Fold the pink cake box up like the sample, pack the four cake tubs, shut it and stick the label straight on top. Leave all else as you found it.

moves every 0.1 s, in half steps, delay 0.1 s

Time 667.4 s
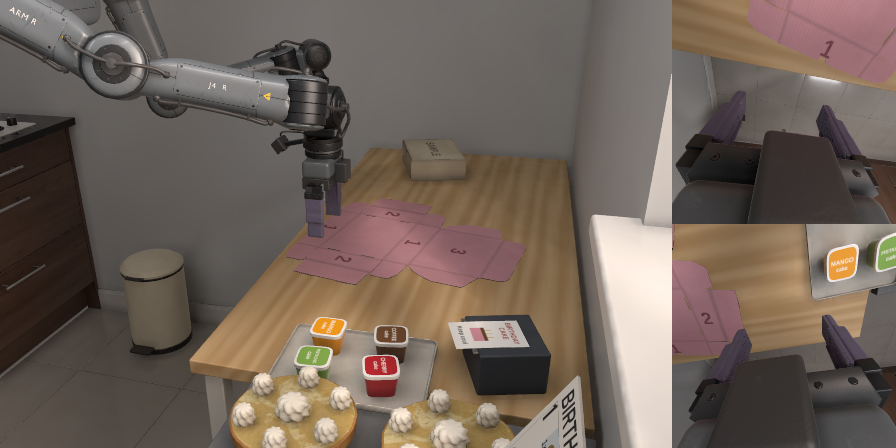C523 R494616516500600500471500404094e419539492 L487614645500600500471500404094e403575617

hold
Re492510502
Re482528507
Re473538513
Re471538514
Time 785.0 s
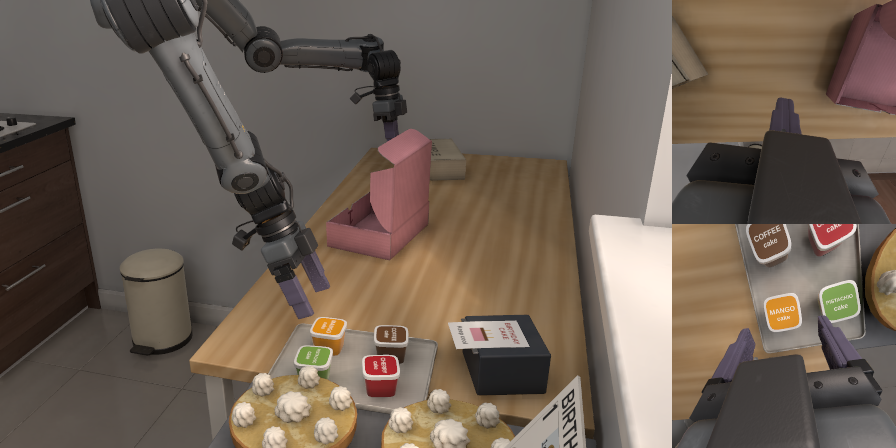C523 R490639485539591488473499404084e447513446 L538624664513599493452500412000e453559672

hold
hold
hold
R512528498500496498497
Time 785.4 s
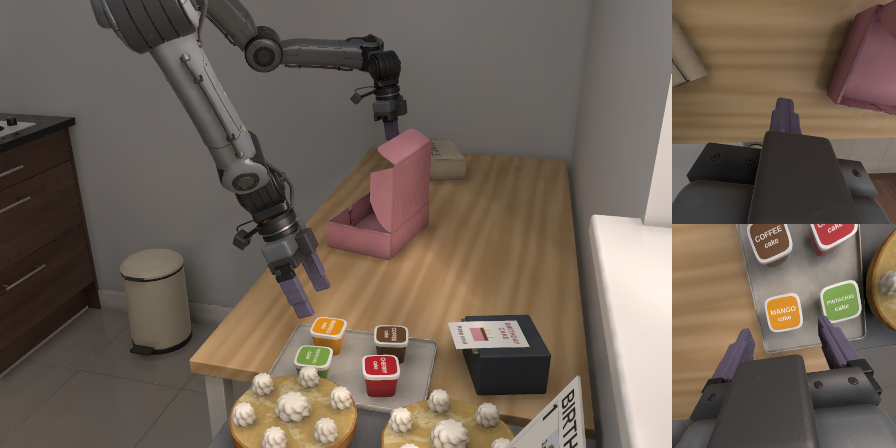C523 R490639485539591488473499404084e447514446 L538624664513599493452500412000e453559673

R525556493501494496496e502548514
R527560494
R525552493
R519544495500498500497
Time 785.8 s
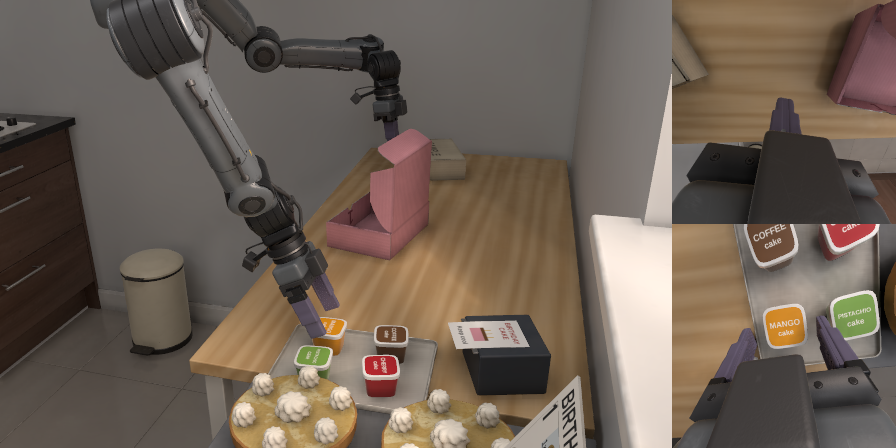C523 R495649484541591490475500403080e447522448 L538624664513599493452500412000e453559673

R512532498
R506516497500500500497
hold
R500500500
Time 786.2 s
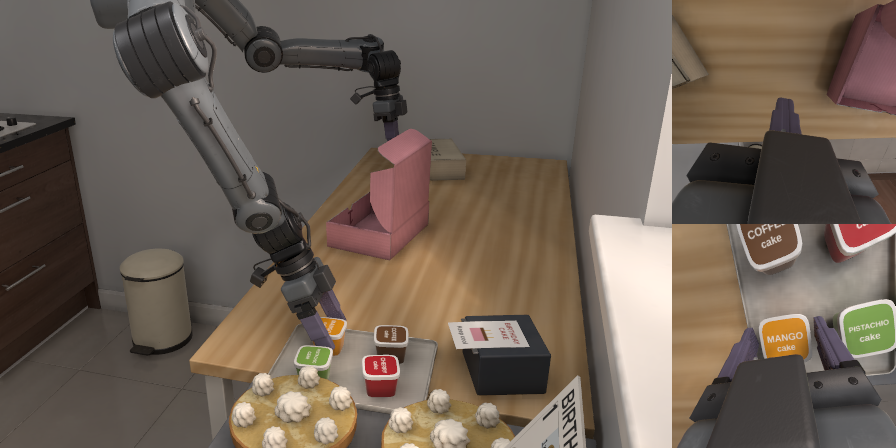C523 R498655483541591490476500403074e447528451 L538624664513599493452500412000e453559673

R500500500500500500497
hold
R500500500500500500497
hold
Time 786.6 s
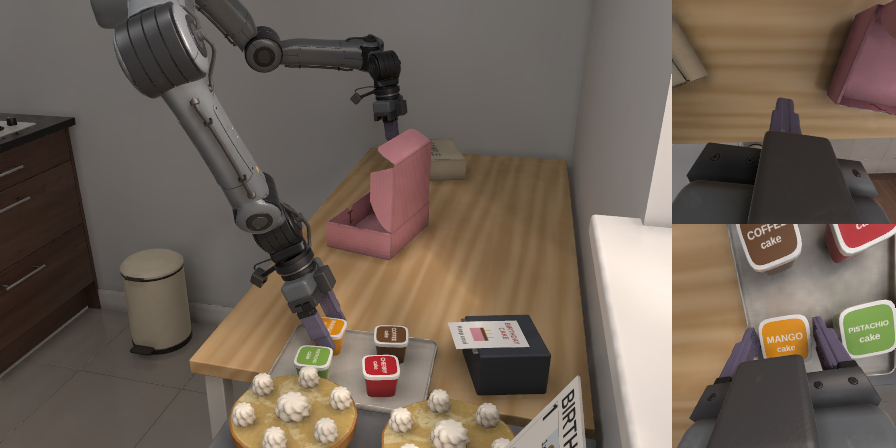C523 R498655483541591490476500403068e447528451 L538624664513599493452500412000e453559673

R500500500500500500497
hold
R500500500500500500497
hold
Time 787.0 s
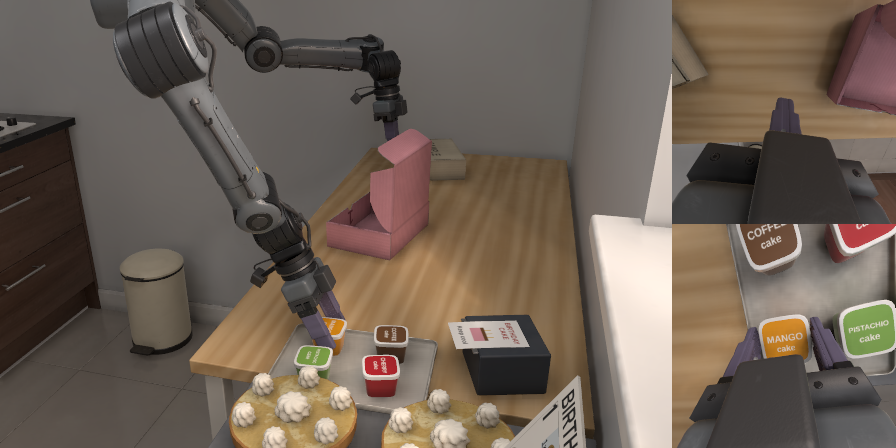C523 R498655483541591490476500403062e447528451 L538624664513599493452500412000e453559673

R500500500500500500497
hold
R500496500
R500474500
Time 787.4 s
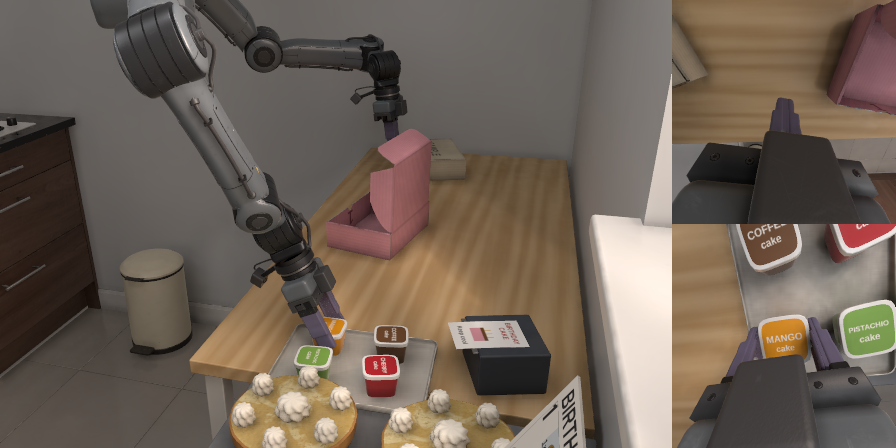C523 R498655483541591490476500403060e447528451 L538624664513599493452500412000e453559673

R500452500
R500440498
R500444500
R500466500
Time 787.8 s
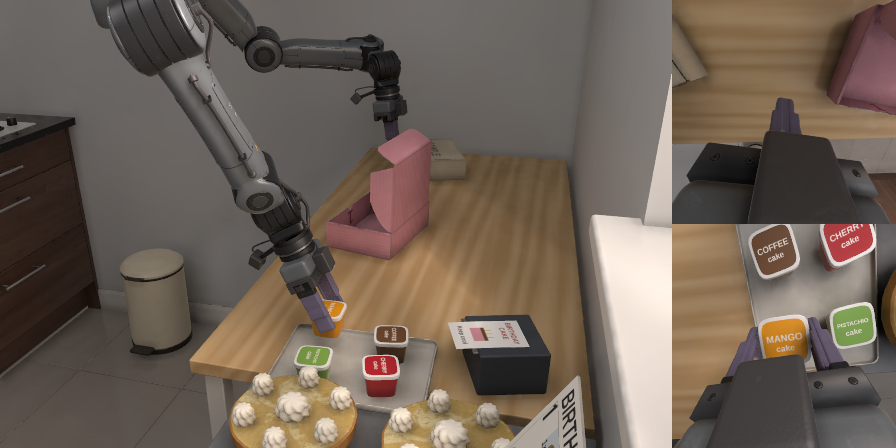C523 R498645483541591490476500403060e447521448 L538624664513599493452500412000e453559673

hold
hold
hold
R502496543500502500500
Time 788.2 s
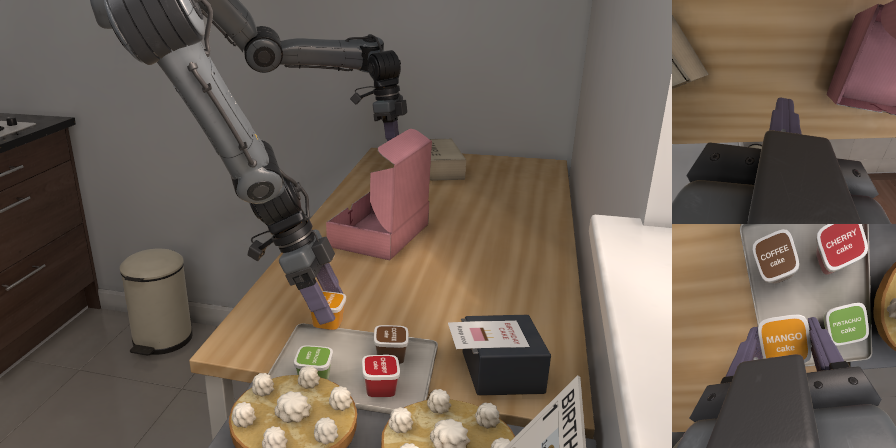C523 R498642484541591490476500403060e448517447 L538624664513599493452500412000e453559673

R504494587500506500500
R505492608500506500500
R504492604498506500500
R504492600498506500500e513562534
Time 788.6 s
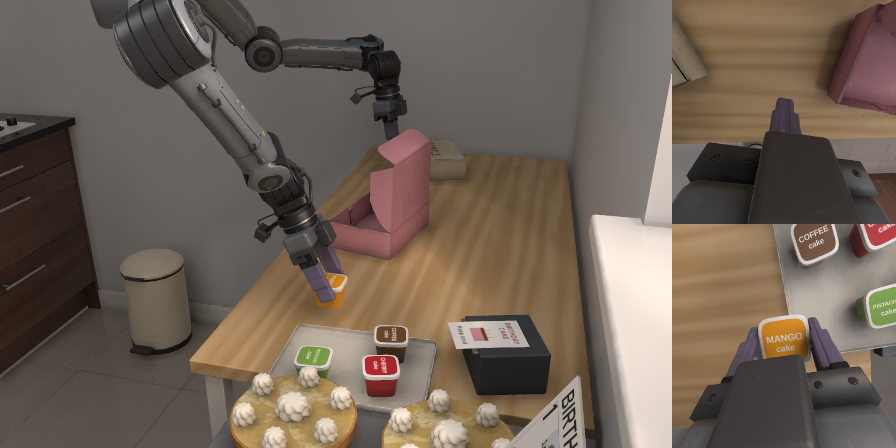C523 R498641501541591488472500404060e448525450 L538624664513599493452500412000e453559673

R504492602500506500500
R506492604502506500500
R502492603500506500497
R504492602500506500496
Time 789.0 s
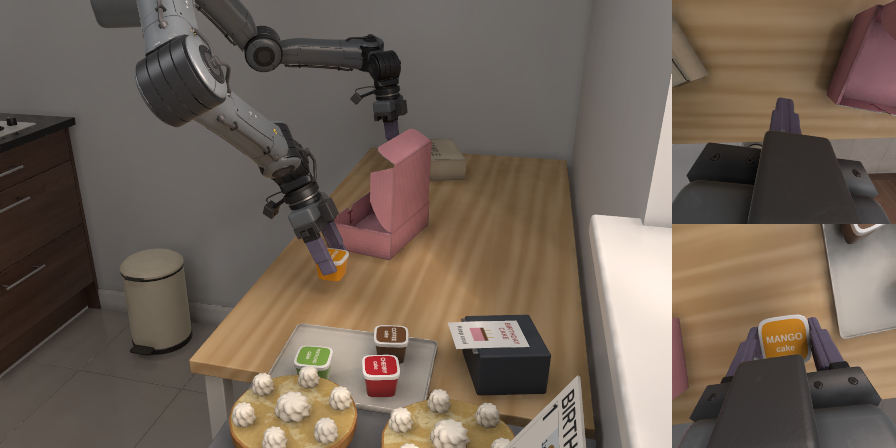C523 R499639524540591486468500405060e450539458 L538624664513599493452500412000e453558673

R504492602500506500508
R504492602500506500500
R504492604500506500500
R508494600500508500500
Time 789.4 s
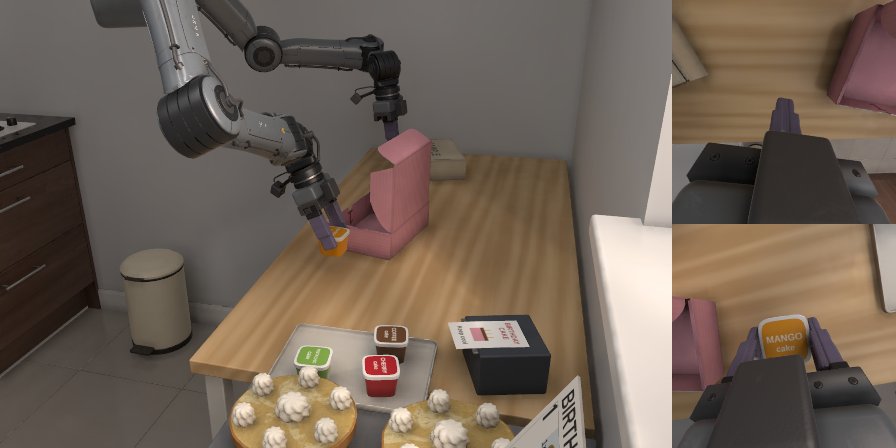C523 R500637546539591484463500407060e452554472 L538624664513599493452500412000e453558673

R514494599500508500500
R523494596500508500500
R531496593500510500500
R539498592500510500500
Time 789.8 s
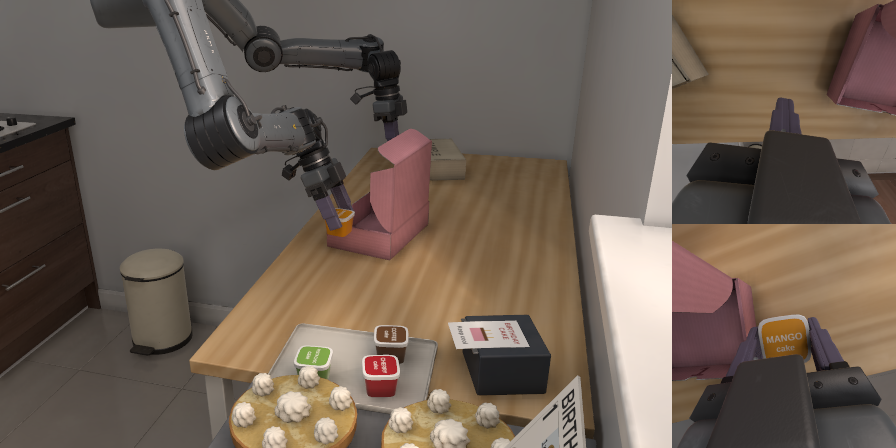C523 R504636568538591481457499410060e456565491 L538624664513599493452500412000e453558673

R544500591500510500500
R550500588502508498500
R552500586502506498500
R557500585
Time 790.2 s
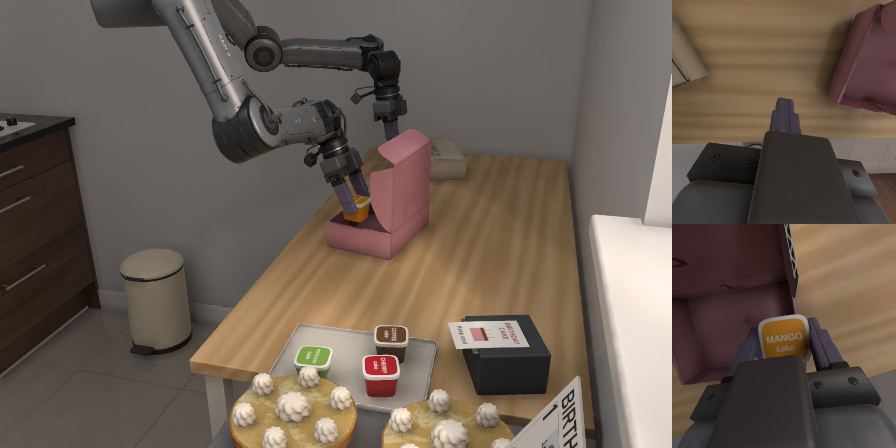C523 R516636590537591479451500413060e464570519 L538624664513599493452500412000e453558673

R561502585
R561502581500500500500
R558504575
R553516556e531468579
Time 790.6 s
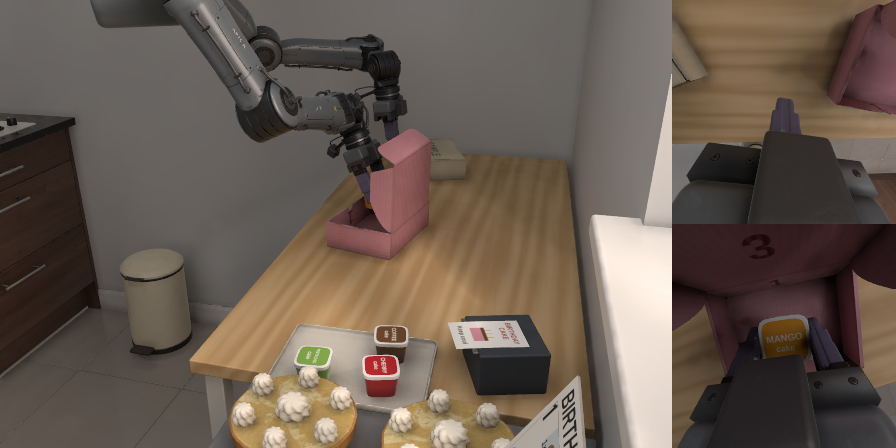C523 R529637608536591478450499413060e471565541 L538624664513599493452500412000e453558673

R544532532e526470562
R536548505e516476545
R525556491
R518552486
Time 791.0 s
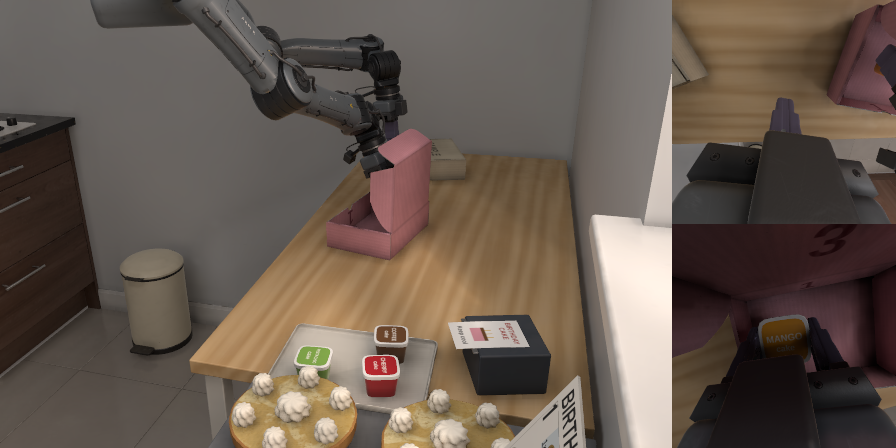C523 R537645612537590478450499413060e475560551 L538624664513599493452500412000e453559673

R514544490
R506536497
R502526500500500500511
R500514500
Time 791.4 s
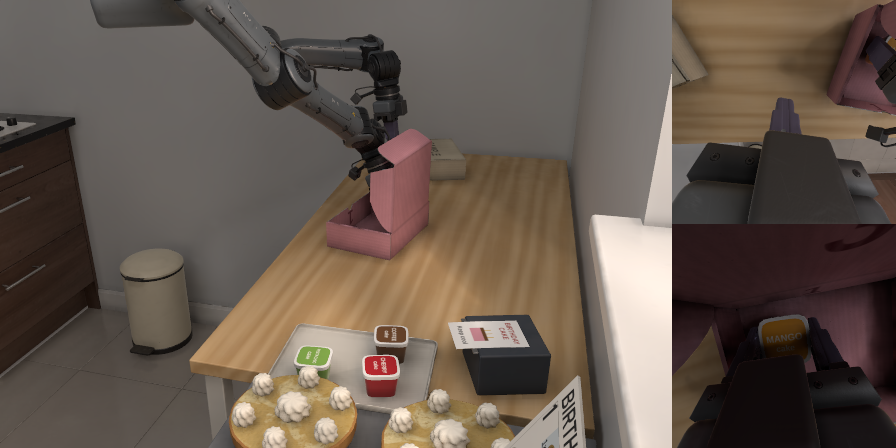C523 R539654610537591479450500413060e475557558 L538624664513599493452500412000e453559673

hold
hold
hold
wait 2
R487470506
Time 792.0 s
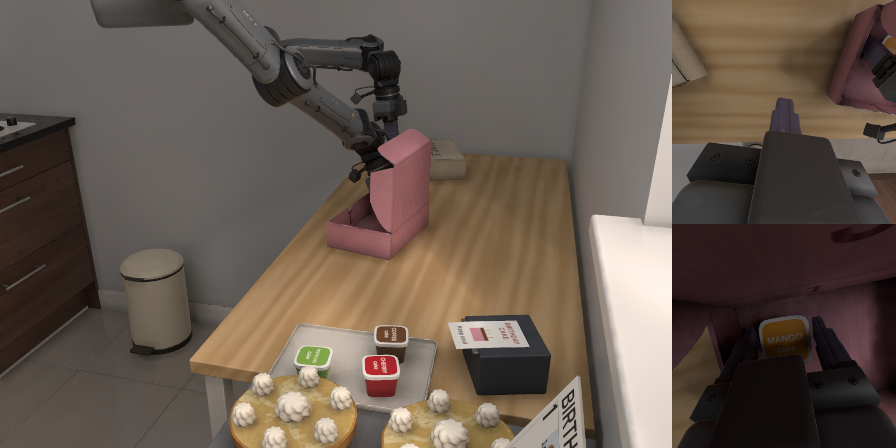C523 R539655610537591479450500413071e475556560 L538624664513599493452500412000e453559673

R476438513500500500503
R471424508
R469424502500500500507
R460446472
